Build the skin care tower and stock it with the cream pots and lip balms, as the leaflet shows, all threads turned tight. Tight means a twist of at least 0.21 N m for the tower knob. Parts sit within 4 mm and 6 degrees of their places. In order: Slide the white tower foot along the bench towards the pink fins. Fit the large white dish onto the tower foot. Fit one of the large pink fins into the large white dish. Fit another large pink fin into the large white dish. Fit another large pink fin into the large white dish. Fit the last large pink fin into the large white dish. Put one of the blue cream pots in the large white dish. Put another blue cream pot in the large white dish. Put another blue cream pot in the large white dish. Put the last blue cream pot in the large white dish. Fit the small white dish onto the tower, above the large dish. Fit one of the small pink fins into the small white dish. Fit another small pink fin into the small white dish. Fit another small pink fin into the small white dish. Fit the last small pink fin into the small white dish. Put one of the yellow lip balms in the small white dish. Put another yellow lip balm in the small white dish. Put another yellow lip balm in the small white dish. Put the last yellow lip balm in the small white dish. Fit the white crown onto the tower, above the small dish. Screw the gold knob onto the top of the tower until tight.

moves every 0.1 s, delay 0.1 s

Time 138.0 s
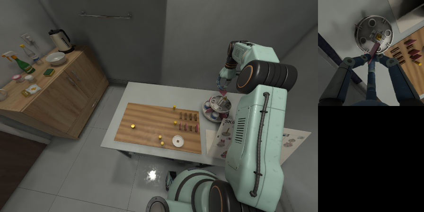C556 R608637380511597480406504466001t500491647i507505647m494505646e575557312

hold
R500502501
R500504501499500500500
R500506501
R500509500
R500515499500500501500
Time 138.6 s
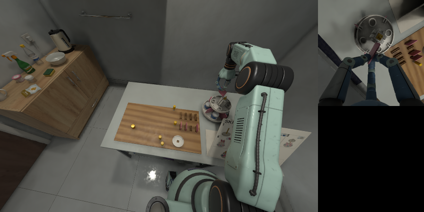C556 R608639380511597479406504466001t500491647i507505647m494505646e575559313

R500521499
R501525500500500500500
R501526499
R500522499
R500517499
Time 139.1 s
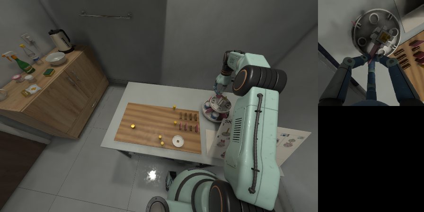C556 R608652380511597478406503466001t500491647i507505647m494505646e576563315

R500512500
R500511500
R500507500
hold
hold
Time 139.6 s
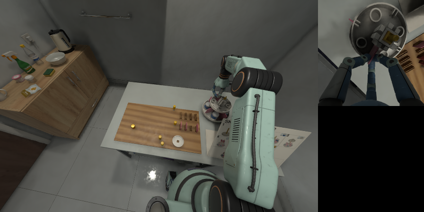C556 R609657380511597479406503466001t500491647i507505646m494505646e577566316

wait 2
Rt500504498i496497498m504497498
Rt500499500i499500500m501500500
Rt500498500i502501500m498501500
Rt500496500i504502500m496502500
Rt500495500i505502500m495502500
Rt500496499i505501500
Rm497500500
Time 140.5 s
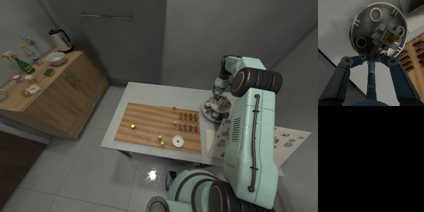C556 R608657380511597479406503466009t500487647i510507647m491507646e576566316

Rm498500500
Rt500501500
hold
hold
R500493500
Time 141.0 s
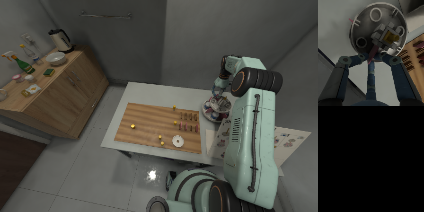C556 R608657380511597479406503466014t500485646i513508647m487508646e576566316

R500487500
R498485499
R495487497500501500500
R490487494500503500500
R483488489500504500500
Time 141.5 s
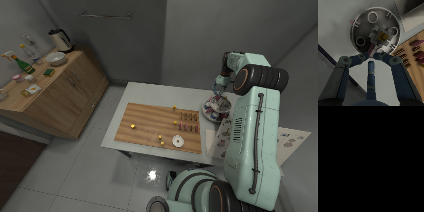C556 R607651379511597479406503467013t500485646i513508647m487508646e576562314

R472490483500507501500
R462494476499509501500
R456503471499511501500
R454511469500512501500
R456518468500511501500
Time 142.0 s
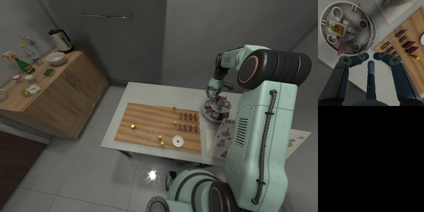C556 R588649367506597478402502483013t500485646i513508647m487508646e568546308

R458524468500511501500
R458527468500511501500
R459528468500511501500
R460529467500511501500
R462528468500510501500
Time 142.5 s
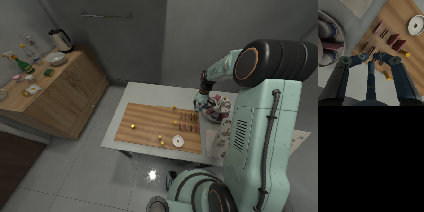C556 R565663348501598478400501503014t500485646i513508647m487508646e559539303

R466526470500508501500
R471524473500505501500
R480517480500503501500
R488511487
R495506494
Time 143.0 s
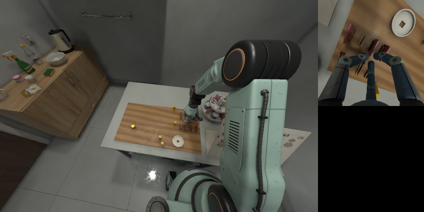C556 R549675334497598478401501514014t500485646i513508647m487508646e552539304

hold
hold
hold
hold
R500508500t500495500i504502500m496502500
R500516499
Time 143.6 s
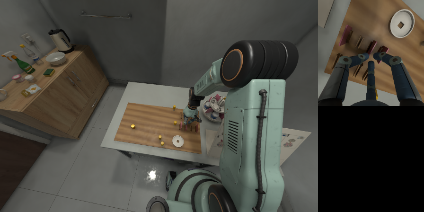C556 R548676334497598478401500514014t500485646i513508647m487508646e551539304

R500518500
R500514501
R500508500
hold
hold
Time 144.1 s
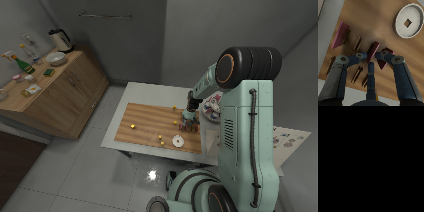C556 R548683333497598478401500514022t500481646i517510647m484510646e551544308

hold
Rt500504500i496497500m504497500
hold
Rt500504500i495497500
Rt500504500i495498500m504498500
Rt500504500i495498500m504498500
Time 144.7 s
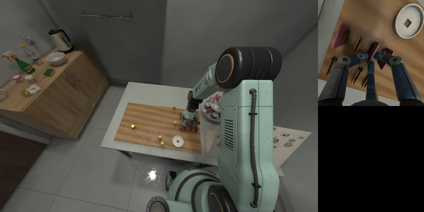C556 R548683333497598478401500514014t500484646i513507647m487507647e551544308

Rt500504500i495497500m504498500
Rt500504500i495497500m505497500
Rt500501500i495497500m505497500
Rt500499500i499499499m505497500
Rt500503499i497497498m503498498
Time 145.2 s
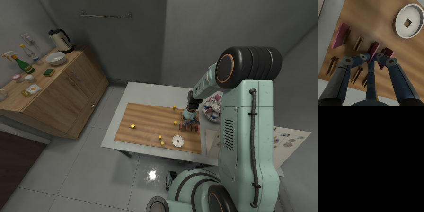C556 R548683333497598478401500514004t500488647i508505648m492505647e551544308

Rt500507497i493495495m505496496
Rt500509496i490494494m508495494
hold
hold
R500491500
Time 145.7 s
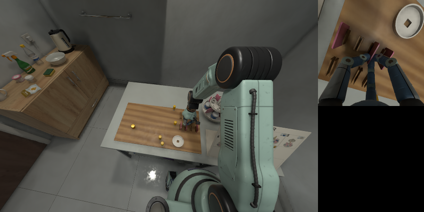C556 R548683333497598478401500514001t500489647i506504647m494504646e551544308

R500481500
R501476500500501500500
R504474502500502500500
R513467505499507500500
R522461509499512500500
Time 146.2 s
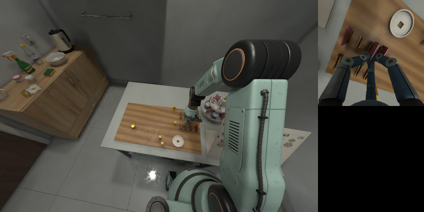C556 R549674334497598479401500516001t500489647i506504647m494504646e551538303

R531458513500517499500
R538457516500520499500
R543461516499519500500
R546466516499517500500
R550470517499514499500
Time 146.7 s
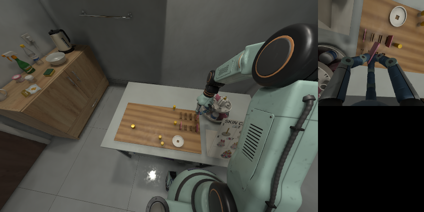C556 R566651341491598480411501545001t500489647i506504647m494504646e561529293

R553475517499510499500
R556479517500508499500
R557483517500507500500
R555486518500510500500
R555489521500515499500
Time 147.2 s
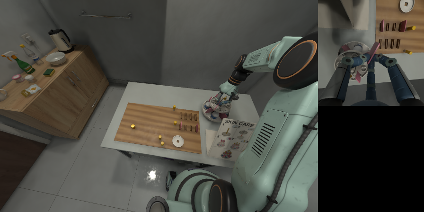C556 R596638350487597482422501562001t500489647i506504647m494504646e574532293

R553492524499523499500
R549496527499529499500i491495495m507496496
R540502529499528499500
R529507528500522499500
R517509523500513499500m508495495
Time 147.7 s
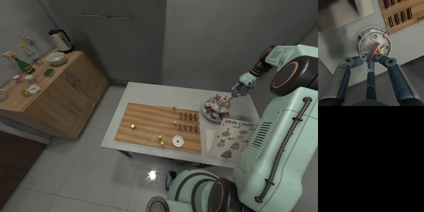C556 R623634364481597487455504589001t500489646i506504647m494504646e590550301

R509509517500506499500i491494495
R503506509
hold
hold
hold
